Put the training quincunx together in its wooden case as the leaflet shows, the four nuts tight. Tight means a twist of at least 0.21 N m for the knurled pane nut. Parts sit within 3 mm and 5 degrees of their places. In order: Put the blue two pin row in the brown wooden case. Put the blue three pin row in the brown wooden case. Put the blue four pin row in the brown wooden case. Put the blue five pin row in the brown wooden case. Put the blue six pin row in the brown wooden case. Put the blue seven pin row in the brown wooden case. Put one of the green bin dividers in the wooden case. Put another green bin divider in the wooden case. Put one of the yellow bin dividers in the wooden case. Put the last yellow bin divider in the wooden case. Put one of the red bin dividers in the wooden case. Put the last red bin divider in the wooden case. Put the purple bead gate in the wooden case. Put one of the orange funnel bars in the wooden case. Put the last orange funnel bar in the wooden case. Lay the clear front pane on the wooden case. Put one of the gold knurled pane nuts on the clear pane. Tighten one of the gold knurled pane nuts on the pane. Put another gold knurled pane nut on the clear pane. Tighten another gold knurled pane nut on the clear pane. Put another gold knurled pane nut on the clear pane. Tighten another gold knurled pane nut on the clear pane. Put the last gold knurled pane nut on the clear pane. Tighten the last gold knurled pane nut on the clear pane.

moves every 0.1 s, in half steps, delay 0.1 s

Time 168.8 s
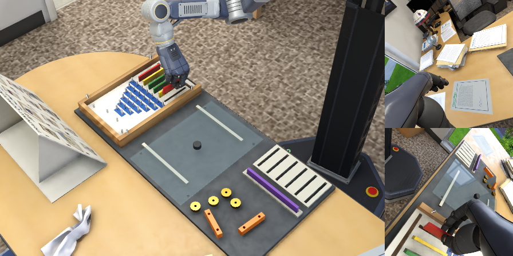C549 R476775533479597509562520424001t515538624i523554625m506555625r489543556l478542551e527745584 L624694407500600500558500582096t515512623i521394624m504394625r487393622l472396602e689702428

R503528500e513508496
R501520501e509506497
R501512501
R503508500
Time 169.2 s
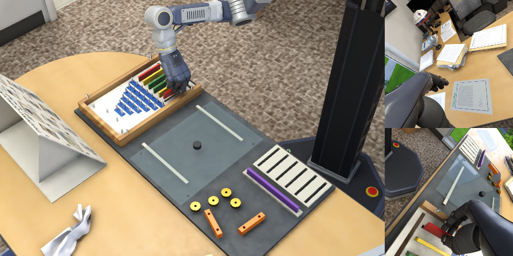C549 R476781533478597510561521424001t515538624i523554625m506555625r489543556l478542551e529746584 L624694407500600500558500582096t515512623i521394624m504394625r487393622l472396602e689703428

R503506500
R503502500
R503500500497500500500
R501500501494500497500
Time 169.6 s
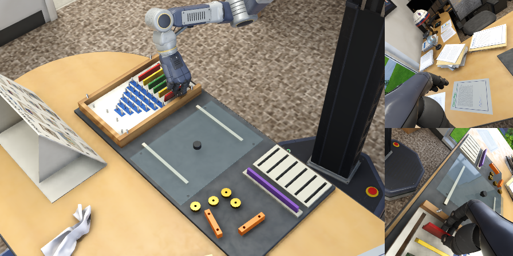C549 R477782533478597510562521424001t514538624i523554625m506555625r489543556l478542551e530747583 L624694407500600500558500582096t515512623i521394624m504394625r487393622l472396602e689702428

R498500504489498491500
R497500508483498485500
R496500510481498483500
R496502510483496483500
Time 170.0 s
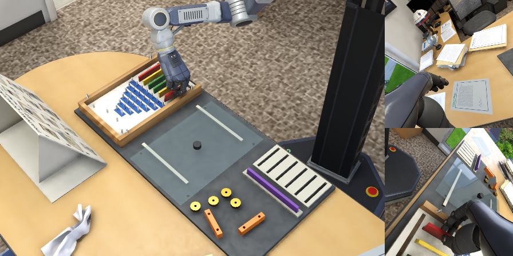C549 R477783533483598504563514423001t514538624i523554625m506555625r489543556l478542551e529747583 L624694407500600500558500582096t515512623i521394624m504394625r487393622l472396602e689702428

R496502507492498486500
R497504503502500490500
R500506500509500495500
R500506497513500496500
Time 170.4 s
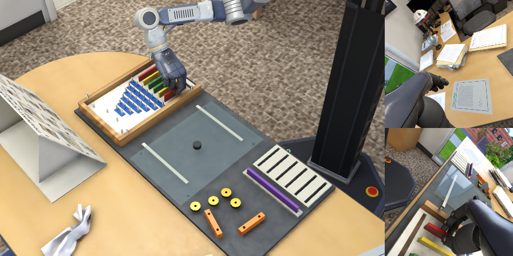C549 R476783534496600495565499424001t514538624i523554625m506555625r489543556l478542551e526745583 L624694407500600500558500582096t515512623i521394624m504394625r487393622l472396602e689702428

R502506496513500499500
R501506499510500502500
R501504499
R501504499503500500500
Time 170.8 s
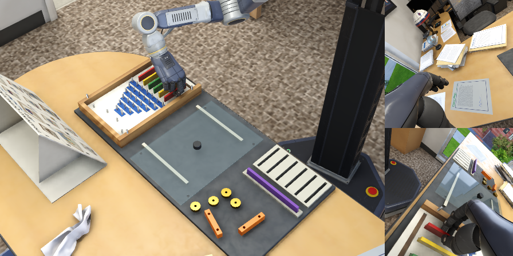C549 R475785534497600504565505424001t514538624i523554625m506554625r489543556l478542551e523744582 L624694407500600500558500582096t515512623i521394624m504394625r487393622l472396602e689702428

hold
Rt503514495
Rt502510497i499495498m499496498
R503502500t501504499i500498499m500499499
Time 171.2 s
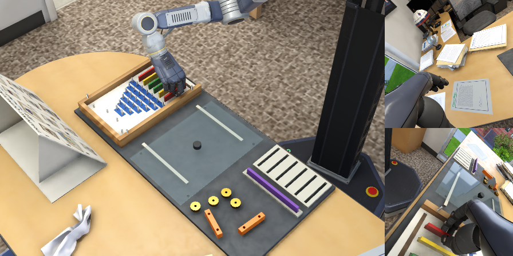C549 R475785534497600505565506424001t514538624i523554625m506554624r489543556l478542551e523744582 L624694407500600500558500582096t515512623i521394624m504394625r487393622l472396602e689703428

Rt500499500i500501500m500501500
R503500500t500498500i500503500m500503500
Rt500498499i500504500m500504500
R503498500
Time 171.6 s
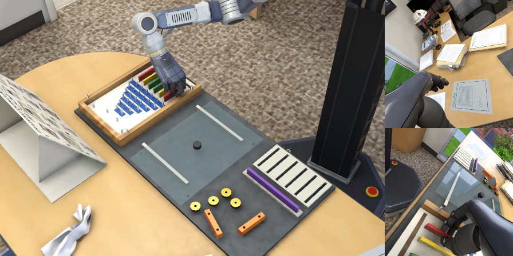C549 R475785534497600505565506424004t514535625i523555625m506554624r489543556l478542551e523744582 L624694407500600500558500582096t515512623i521394624m504394625r487393622l472396602e689703428

R503496500m501505501
R501488499t500499500m501506502
R503476497t500497500i500504500m501509502r500499501l500499501
R506460494t500498500r501497503
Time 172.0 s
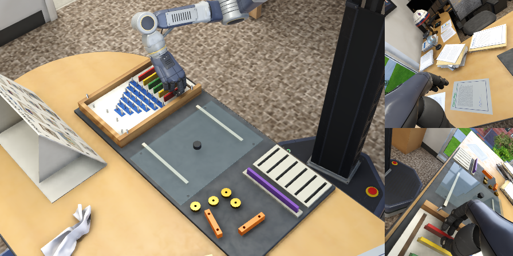C549 R475783533497600505565506424009t514534624i523558625m507557624r489543556l478542551e523744582 L624694407500600500558500582096t515512623i521394624m504394625r487393622l472396602e689702428

R512450489500502500500m499502500r500498506l501498505e491490508
R523456472500508500500t501500500m499499500l501499504
R535470453499516499500r500500503
R550482430499522499500r500500502l501499503
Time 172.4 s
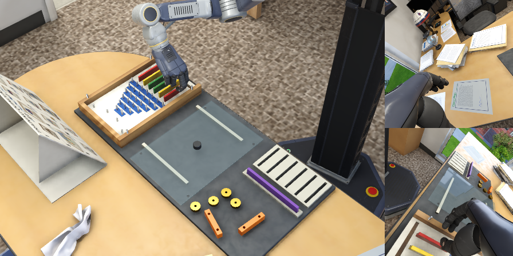C549 R478774530497600505563506422015t514532624i523562625m506562625r490540561l478540555e522743583 L624694407500600500558500582096t515512623i521394624m504394625r487393622l472396602e689702428

R563492415497526500500r500500502
R570496408497532500500r500500502l501499503e542540463
R570498406499536499500r500500502l500500502
R572498404496540498500r500500502
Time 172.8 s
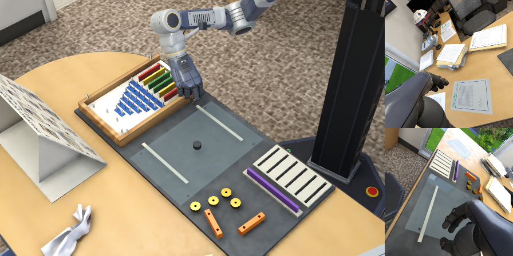C549 R491772512498600505546505411015t515532624i523562625m506562625r490540564l479539558e529751576 L624694407500600500558500582096t515512623i521394624m504394625r487393622l472396602e689702428

R573500403496544498500
R572500404497548500500
R572498404497550500500e578530431
R572498404496550501500e562518449
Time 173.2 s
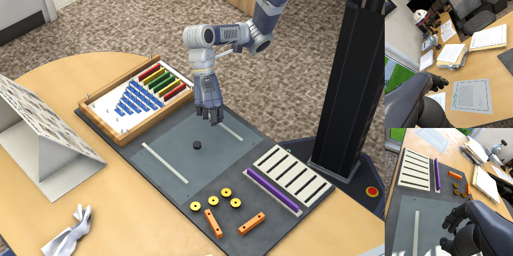C549 R505772493501600503519503402015t515532624i523562625m506562625r490540566l479539559e542759563 L624694407500600500558500582096t515512623i521394624m504394625r487393622l472396602e689702428

R569498404496550501500e539510463
R567498405496548501500
R567498408496546501500e610500412
R566500412497544503500e622486414
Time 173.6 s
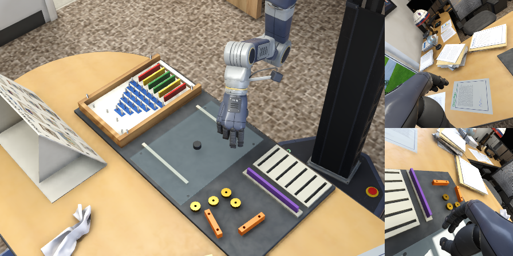C549 R523772468501600500476500403015t515532624i523562625m506562625r490540566l479539559e557763550 L624694407500600500558500582096t515512623i521394624m504394625r487393622l472396602e689702428

R561500417499542501500e608474425
R557504424499538501500
R553506431498536504500
R544510444498534504500
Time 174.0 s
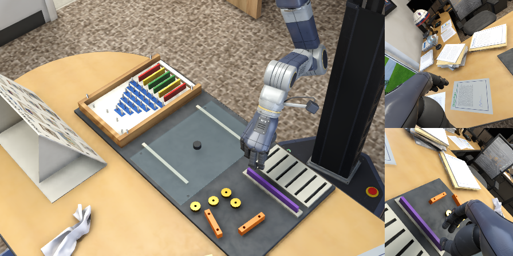C549 R537771449500600498446499416015t515532624i523562625m506562625r490540566l479539559e581757533 L625694407500600500558500582096t515512623i521394624m504394625r487393622l472396602e689702428

R532514458499530501500
R522518474499522501500
R510516488499516501500e504496496
R503512497499510501500
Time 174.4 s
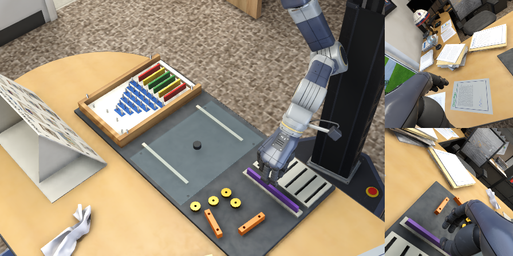C549 R545774438498600497429497430015t515532624i523562625m506562625r490540566l479539559e590752527 L625694407500600500558500582096t515512623i521394624m504394625r487393622l472396602e689702428

R500508503500504500500
R500504503
hold
hold
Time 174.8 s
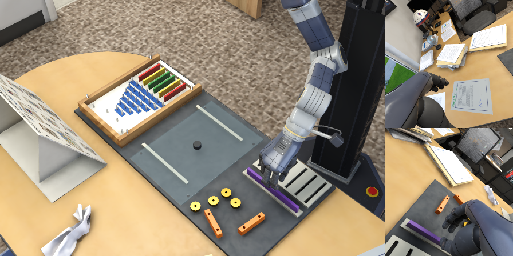C549 R545776437498600497426497433015t515532624i523562625m506562625r490540566l479539559e590752527 L624694407500600500558500582096t515512623i521394624m504394625r487393622l472396602e689702428

hold
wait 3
R498498504
hold
R498500504
